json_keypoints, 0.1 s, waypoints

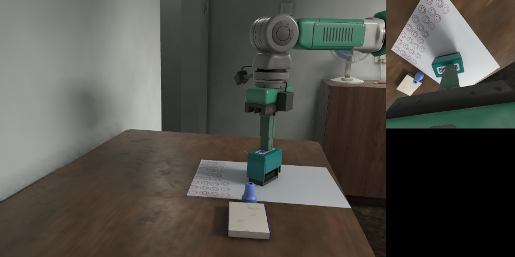R 441 -19 78, 0 0 -100, -49 -87 0, 0. Camera 459 686 280, 19 -95 -24, -98 -20 1
{"arm": {"points": [441.5, -19.1, 198.0, 446.0, -10.1, 78.0, 436.1, -27.5, 78.0]}}

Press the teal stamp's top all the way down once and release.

{"arm": {"points": [438.8, -19.4, 182.0, 444.3, -11.0, 62.0, 434.4, -28.4, 62.0]}}
